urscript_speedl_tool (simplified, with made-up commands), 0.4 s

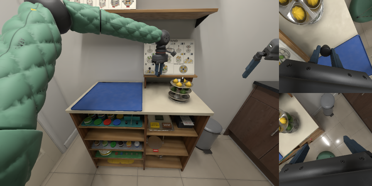R 467 117 323, 16 94 30, 88 0 -48, 110. L 133 201 637, -1 100 0, -77 -1 -64, 32. Base. Camera 398, 0 49 87, 100 0 0

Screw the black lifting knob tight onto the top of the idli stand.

right: speedl(in_tool([0.000, 0.000, 0.000, 0.00, 0.00, 0.00]), a=5)
right: rq_move(0)
left: speedl(in_tool([0.173, -0.156, -0.064, -0.01, -0.01, -0.72]), a=5)
left: rq_move(203)
set_base([0.000, 0.000, 0.000])
